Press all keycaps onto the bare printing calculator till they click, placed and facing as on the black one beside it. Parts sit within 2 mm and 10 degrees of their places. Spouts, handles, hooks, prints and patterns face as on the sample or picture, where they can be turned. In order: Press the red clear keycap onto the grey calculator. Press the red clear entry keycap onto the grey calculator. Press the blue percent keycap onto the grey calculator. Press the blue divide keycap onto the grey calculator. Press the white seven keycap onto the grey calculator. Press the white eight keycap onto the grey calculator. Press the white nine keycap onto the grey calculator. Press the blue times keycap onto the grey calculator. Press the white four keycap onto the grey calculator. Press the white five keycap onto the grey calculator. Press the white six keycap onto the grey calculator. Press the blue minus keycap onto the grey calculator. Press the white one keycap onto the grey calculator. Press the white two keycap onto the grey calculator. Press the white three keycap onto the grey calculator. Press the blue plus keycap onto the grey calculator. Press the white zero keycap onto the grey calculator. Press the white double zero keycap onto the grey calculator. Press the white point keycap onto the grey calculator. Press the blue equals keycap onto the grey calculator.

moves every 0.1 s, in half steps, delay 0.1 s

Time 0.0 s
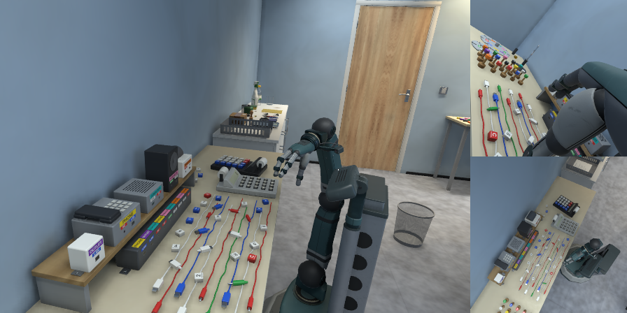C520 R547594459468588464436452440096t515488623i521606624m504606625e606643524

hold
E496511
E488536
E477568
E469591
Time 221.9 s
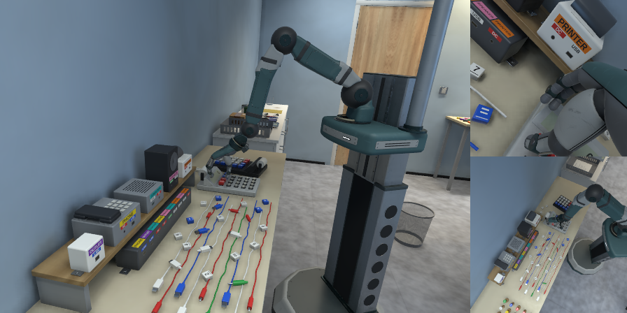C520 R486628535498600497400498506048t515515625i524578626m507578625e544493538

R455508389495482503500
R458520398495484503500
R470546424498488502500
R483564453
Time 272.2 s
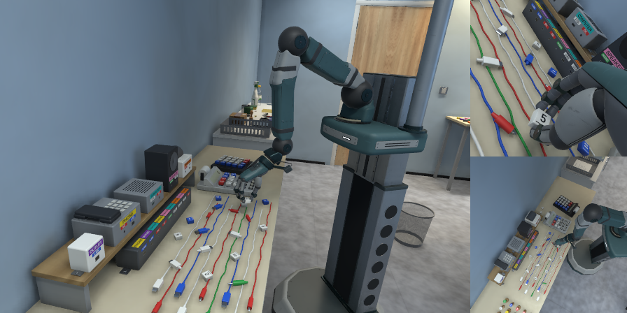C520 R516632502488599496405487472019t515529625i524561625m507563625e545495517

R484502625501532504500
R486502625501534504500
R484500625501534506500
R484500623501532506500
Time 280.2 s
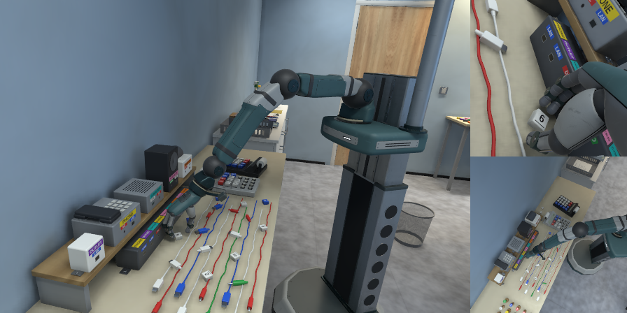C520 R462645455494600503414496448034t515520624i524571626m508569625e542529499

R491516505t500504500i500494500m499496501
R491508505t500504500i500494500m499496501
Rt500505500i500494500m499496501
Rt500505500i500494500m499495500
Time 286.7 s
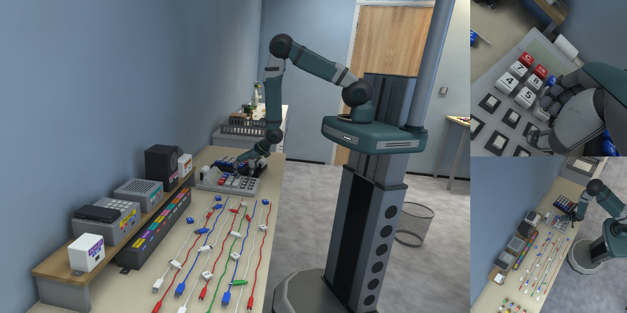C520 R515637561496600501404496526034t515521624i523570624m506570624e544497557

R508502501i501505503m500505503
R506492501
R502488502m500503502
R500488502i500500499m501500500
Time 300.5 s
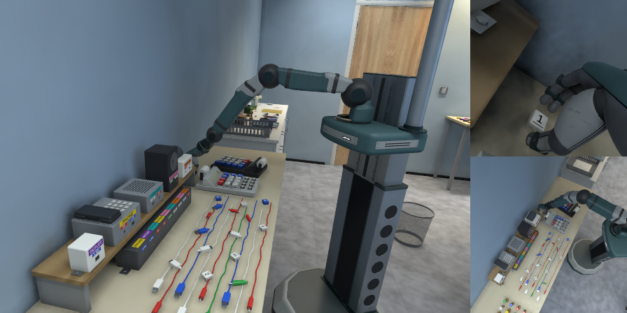C520 R450645578495600494406497535038t515520624i524574625m506572626e536526559

R500510500t500504500i500495500m500494500
R498504502i500495500m500494500
R498500502t500504500i500495500m500494500
R498500502t500504500i500495500m500494500
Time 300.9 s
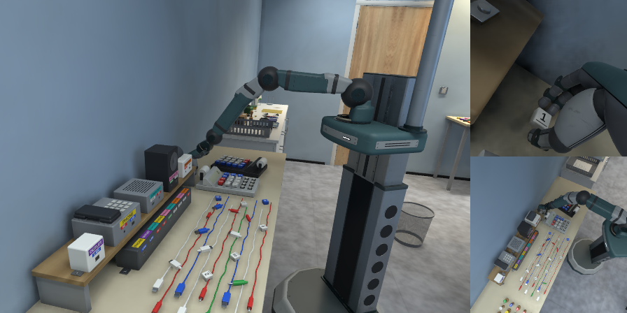C520 R449646578495600494406497535028t515524624i524568625m506566626e536528560

Rt500504500i500495500m500494500
Rt500504500i500495500m500494500
Rt499500500i500495500m500499499
Ri500495500
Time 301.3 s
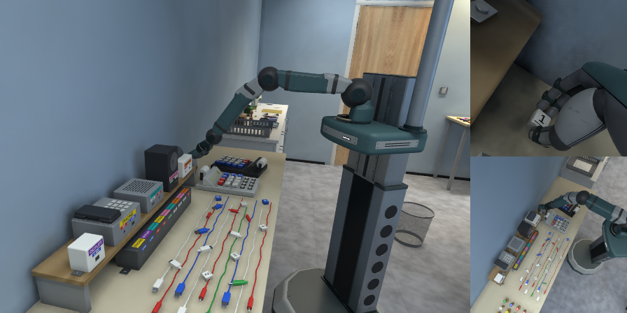C520 R449646579495600494407497535020t515526625i524562626m506561626e536528560

Rt500503500i499499500m500497499
Rt501508498i499499499m500495499
Rt502512497i499498498m500493498
Rt501512497i499496499
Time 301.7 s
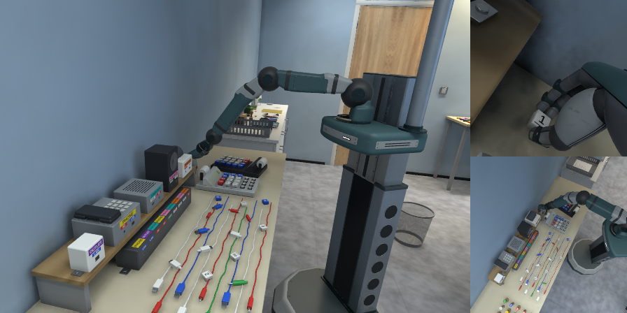C520 R449646578495600494407497535019t515527624i524562625m507560626e536528560

hold
hold
R500488500
R502470498
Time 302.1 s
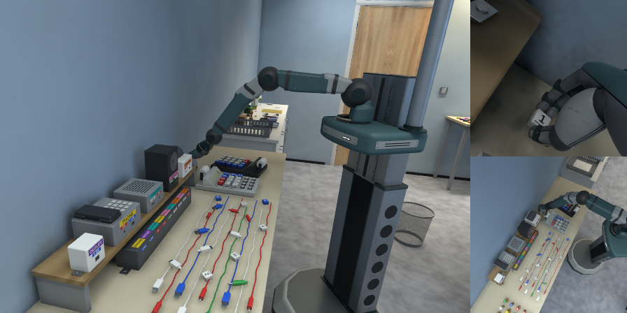C520 R449645578495600494407497535019t516527624i523562626m507560626e536527560

R511434494500500502500
R525404486
R555402470501498504500
R586422455503496507500
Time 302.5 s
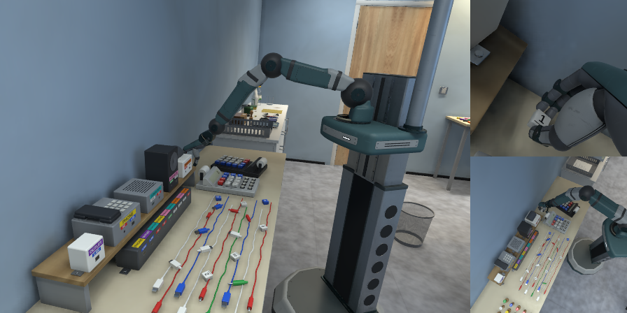C520 R455628575492600494406495535019t516527624i523562626m507560626e540508558

R606454446503494507500
R612482443501494506500
R613498441501494506500
R613502439501494506500
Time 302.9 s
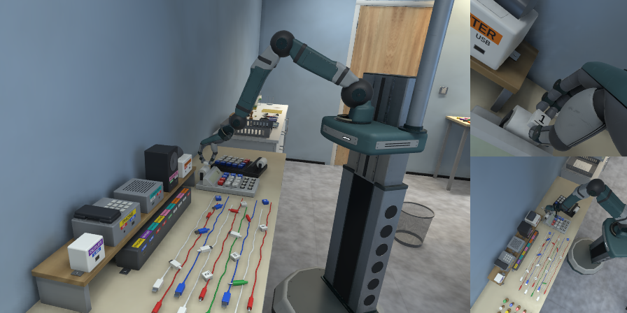C520 R478622564487599496406489531019t516527624i523562626m507560626e546492553

R613502439501492506500
R613502441501492506500
R611504441501492508500
R604510444501492508500
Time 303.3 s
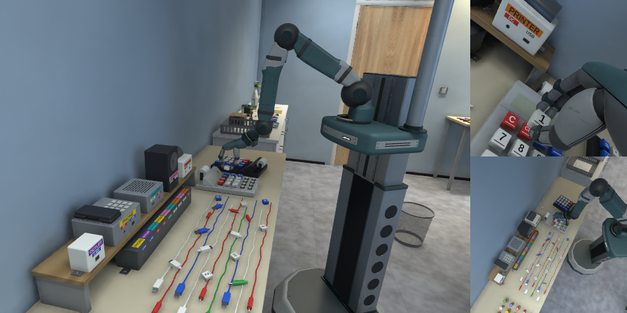C520 R502622552481598496405482525019t516527624i523562626m507560626e548488549

R582536456501492504500
R555558470500494502500
R527558484
R507542493
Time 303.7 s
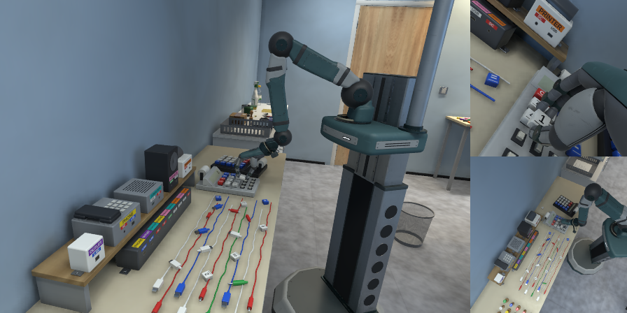C520 R515632545478598495404480521019t516527624i523562626m507560626e541499547

R500520498
R500506500
hold
hold
R498502500502498500500
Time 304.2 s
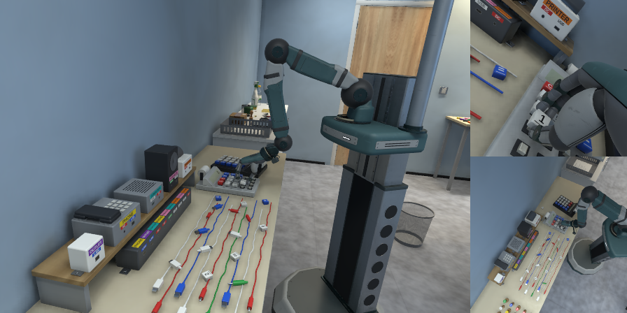C520 R515635545479598495404480521019t516527624i523562626m507560626e540502547

R498504500t499510498i500496498m499494498
R498510502
R500514502
R500512500
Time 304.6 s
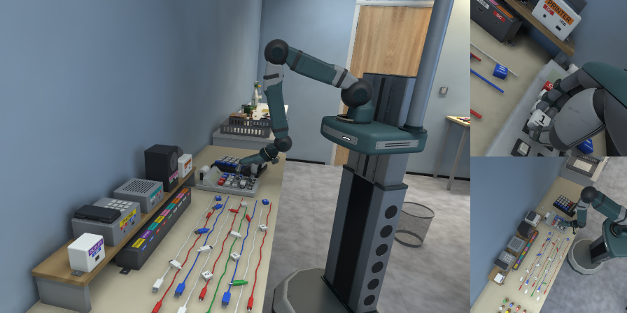C520 R514636545478598496404480520019t515527625i524561625m506560626e539504547

hold
R500502500
hold
hold
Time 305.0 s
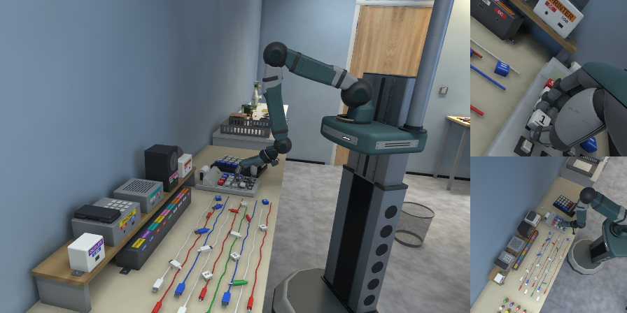C520 R514637545478598496404480520019t515527625i524561625m506560626e539505547

R500500500502500502500t500508498i500498499m500496498
R502500500501500504500t500503500i500499500m500499500
R502500500501500504500t500499500i500501500m500501500
R502500500501500504500t500497500i500503500m500503500
R502498498t500495500i500505500m500505500
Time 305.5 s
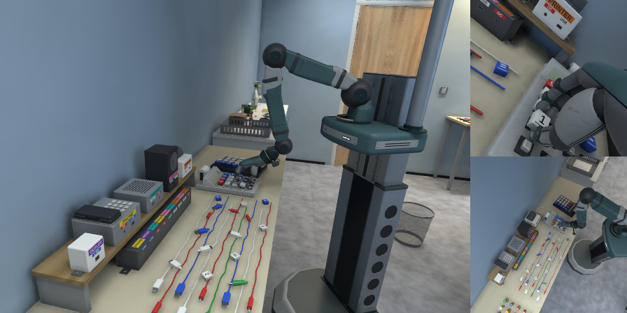C520 R515637545476597497405477520021t514526625i524562625m506561626e538507547

R502494498t500492499i500510500m500513499
R507490497501498492500t501496499m500510499
R515490496503494480500m500506499
R521490495507490469500t501500501
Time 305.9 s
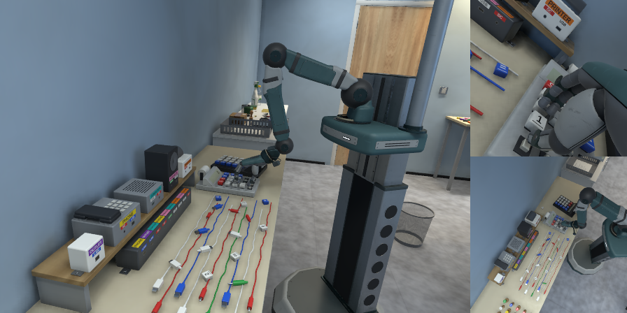C520 R516636545479598497404480518037t515520624i524571625m506573625e540502546

R523490496506488464500
R517498497504492474500t500501500
R508510499502496488500t500501500
R502522500501498496500
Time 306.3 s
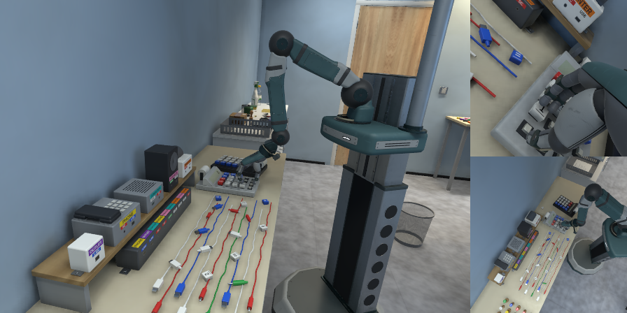C520 R521635544499600500401499511036t515521625i524572625m507573625e543495545

R500528500
R502532500i500501501
R504532501i500502502
R506532499m500503503
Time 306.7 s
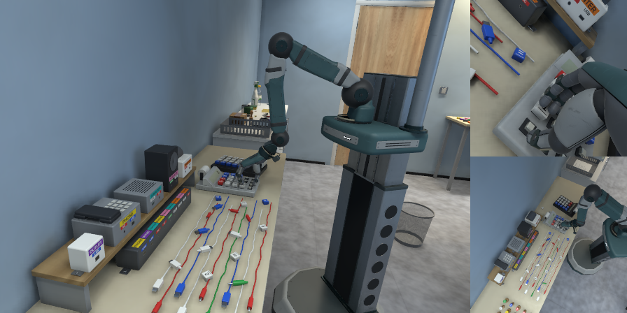C520 R520637544497600500401497511033t515521625i524570623m506570623e542497545

R506528501i500504503
R506516501i500505503m501505503
R506502501i500506503
R504494501m501504502
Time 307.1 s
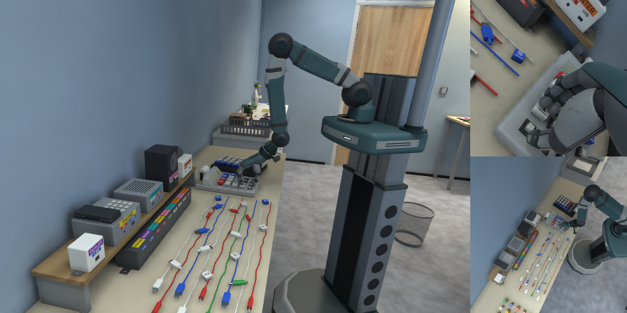C520 R520636544497600500401497511035t515521625i523571625m506571625e543496545

R502488502i501504501
R500488502
Ri500498499m500498499
hold
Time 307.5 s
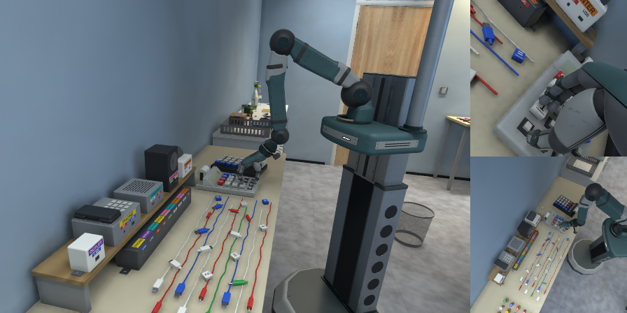C520 R521634544500600500401500511039t515521625i524575627m507575627e544494545

hold
R498488489500496500500t500495500i500504499m500504499
R494478475500492500500t500494500i500505500m500506500
R487484443500484500500i500505500
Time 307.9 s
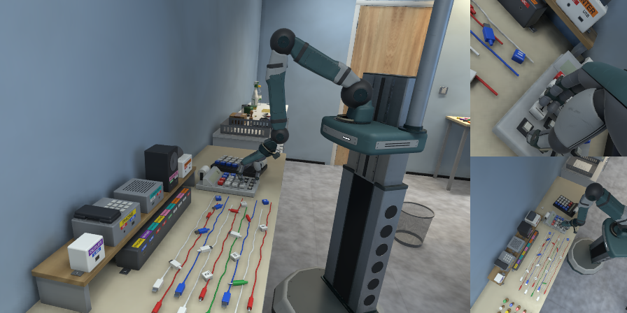C520 R520632543500600500400500509040t515519625i524575626m507575625e545491543

R479494414500476500500
R475500393500472500500
R474500382498470502500
R475500380498470502500
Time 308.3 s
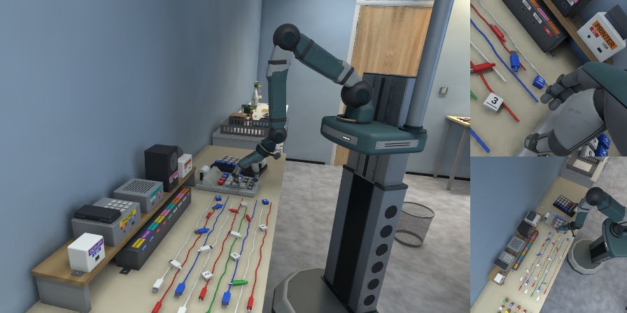C520 R516631524500600500400500491048t515516625i524578626m507578626e546490529

R475500378498470500500
R475500378498472500500
R475500378498474502500
R475500378498476502500
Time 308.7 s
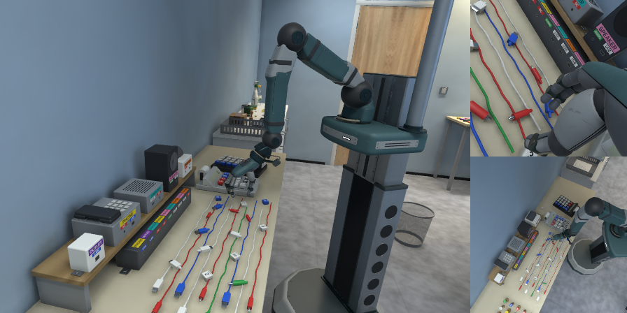C520 R510631499500600500404500470048t515516625i524578626m507579626e549492514

R475500378498478502500
R475500378498478502500
R475500380498480500500
R477500381498482500500
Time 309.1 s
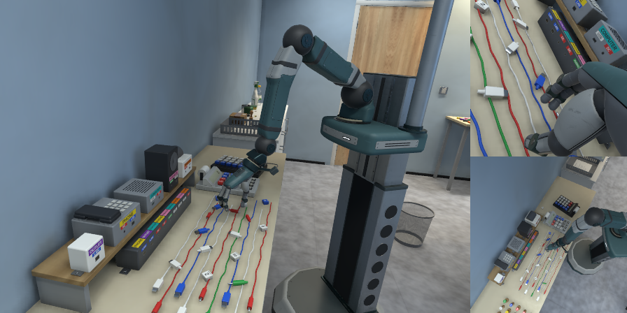C520 R504631474499600499411498455048t515516625i524578626m507579626e552495501

R477500381498482502500
R475500380498484502500
R474500382498486502500
R476500383498486502500
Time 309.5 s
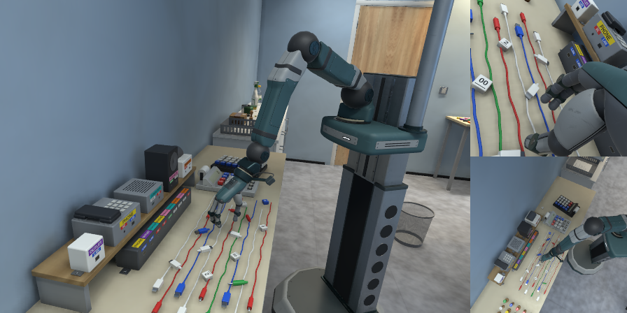C520 R499631449499600498417498444048t515516625i524578626m507579626e554502491

R476500383498486502500
R474500382498488500500
R476506387498490500500
R481528406498492502500
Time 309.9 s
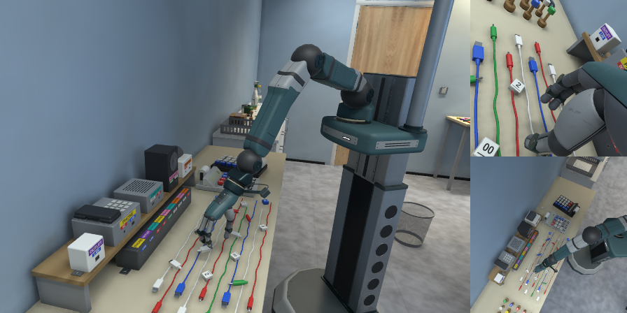C520 R493632424500600497423498436048t515516625i524578626m507579626e556514483

R487548431498494502500
R492550462498496502500
R496538487
R498520500
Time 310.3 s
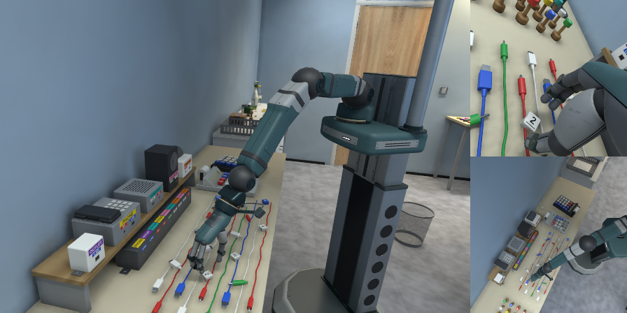C520 R490640411499600497426497433048t515516625i524578626m507579626e556528479

hold
hold
hold
R498508502t500507500i500494500m500494500
R496516499
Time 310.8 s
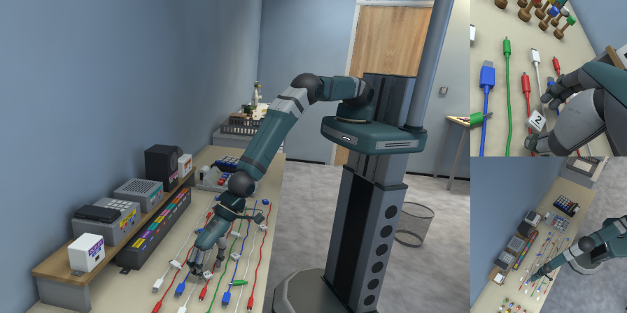C520 R490642411499600496426497433048t515516625i524578626m507578626e556529479

R496520499500500500500i500493500m500494500
R498520500t500505500i500493500m500494500
R498512500t500504500i500493500m500494500
Rt500504500i500493500m500494500
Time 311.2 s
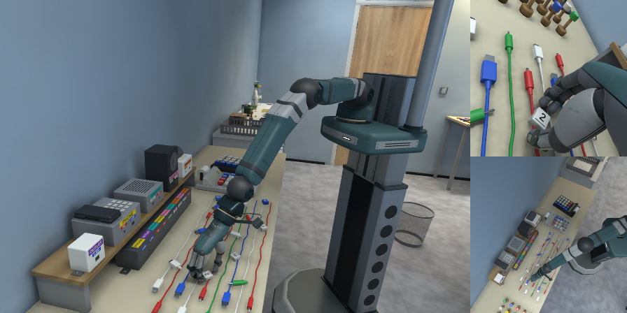C520 R490646411499600496426497433032t515523625i524569626m507570626e556534479

R498500500t500505500i500493500m500494500
Rt500505500i500493500m500494500
Rt500505500i500493500m500494500
Rt500500499i500498499m500494499
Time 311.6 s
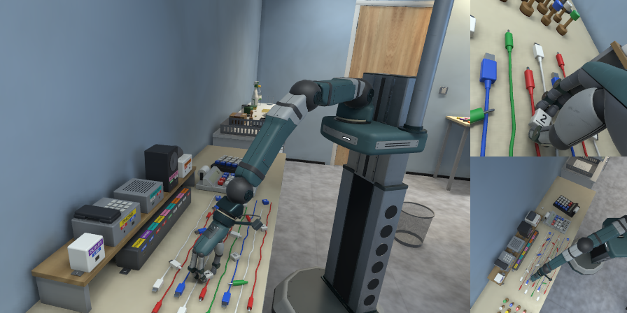C520 R489646411499600496426497433021t515527625i524562626m507563626e555534479

R500500500t500504499i499496499m499498499
Rt501510497i499495498m499498498
R500496500t501514497i499494498m499498498
R501480504t501512497m500497498
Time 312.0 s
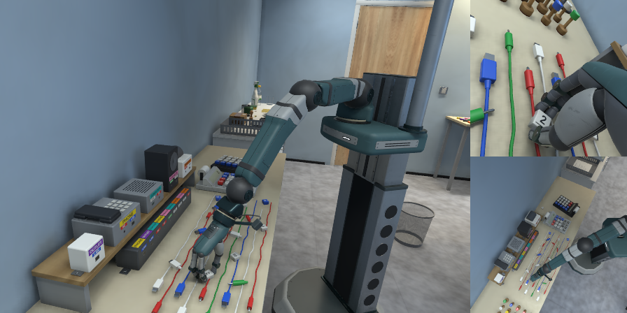C520 R489646411499600496426497433019t515527624i524561626m506562625e555534479

R502460514500502500500m500496498
R507438546498504502500
R516428579498508502500
R521448607498512502500
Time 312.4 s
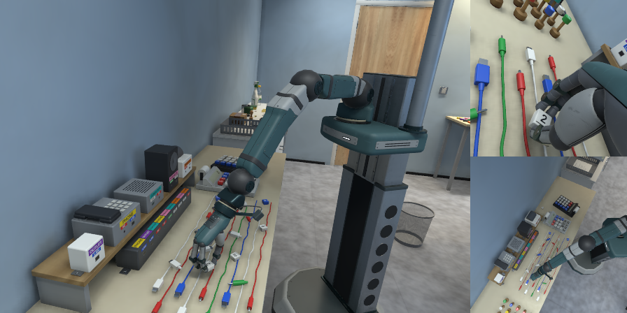C520 R490636417497600495424495435018t515528624i524561626m506562625e555517482

R523478623498514502500
R524498627500514502500
R524502629500516502500
R524500629499518504500
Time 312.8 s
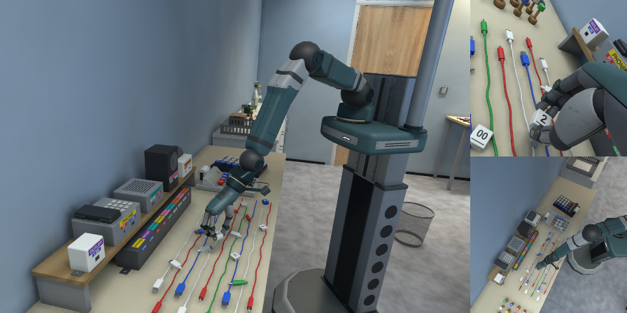C520 R495632443495600494418492443018t515528624i524561626m506562625e553503492

R523500631499518504500
R523502631500520502500
R524502629500522502500
R521502631499522504500
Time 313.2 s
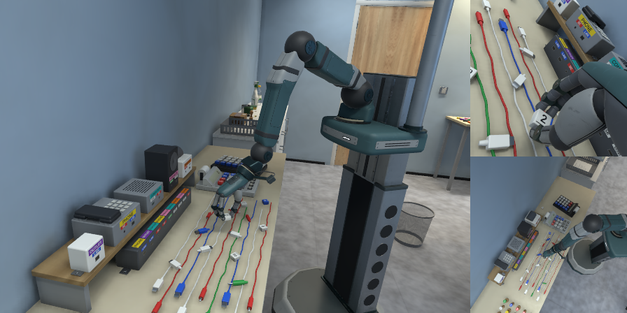C520 R501631470492599493411489456018t515528624i524561626m506562625e550497503

R521502631499524504500
R523500631499526504500
R524500629499526504500
R523500631499528504500
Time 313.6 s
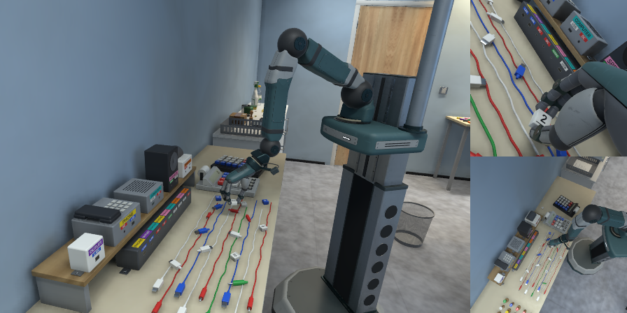C520 R506631497487599494405486472018t515528624i524561626m506562625e545495516

R521502631499530504500
R523502631501532504500
R523500631501532504500
R524500629501534504500
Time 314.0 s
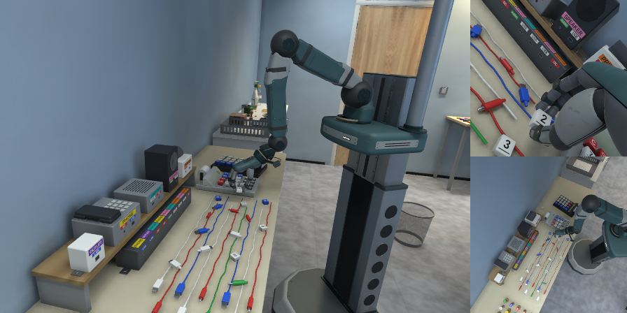C520 R511631524483598496402483494018t515528624i524561626m506562625e542497533

R524502627501534504500
R521502611501530504500
R516502588502524502500
R510512554502514500500
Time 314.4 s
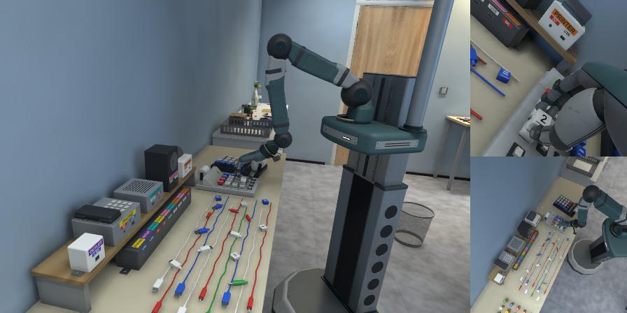C520 R516631548480598501404480517018t515528624i524561626m506562625e542498549

R504522525502506500500
R501518508
hold
hold
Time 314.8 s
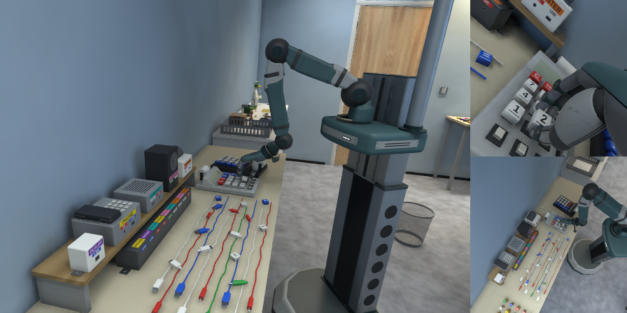C520 R516635553479598502404479521018t515528624i524561626m506562625e541502552

hold
R500502500492508501500
R500504500485514504500
R500510500488512502500
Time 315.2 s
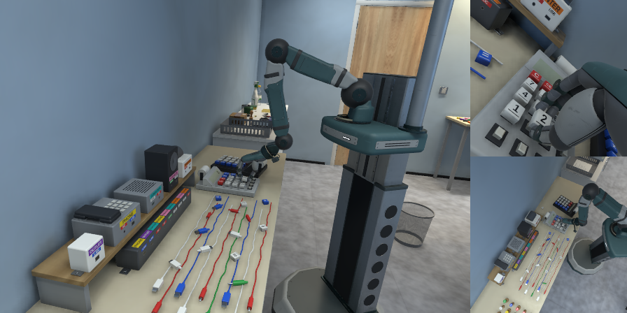C520 R516635553479598499405480525018t515528624i524561626m506562625e540503553

R500514500
R500512500
R500508500
Rt502511498i499493498m500497500
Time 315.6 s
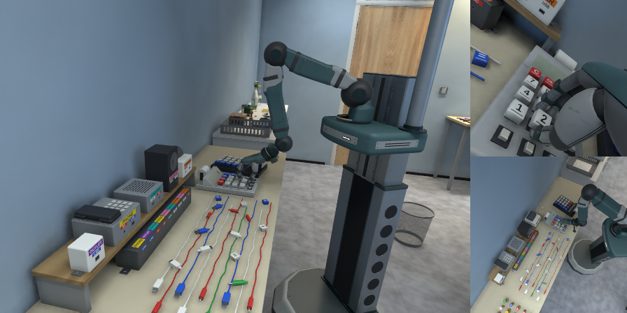C520 R516637553478598496407480530018t515528624i524561626m506562625e540505553

hold
hold
hold
R500500500500500502500t501508498i499494498
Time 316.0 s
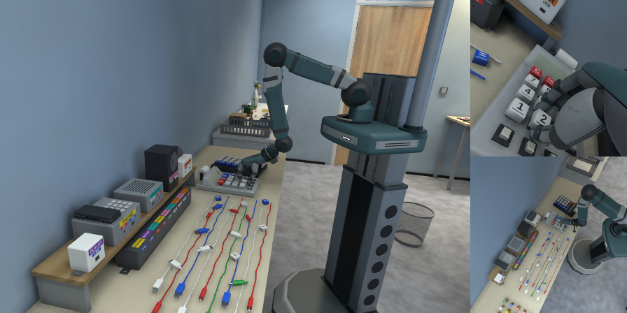C520 R516637553478598496407480529019t515528625i524561626m507562626e539505553

R502500500501500504500t500503499i500498499m500499499
R502500500501500506500t500499500i500501500m500501500
R502500500501500506500t500497500i500504500m500504500
R500498500t500495500i500505500m500505500
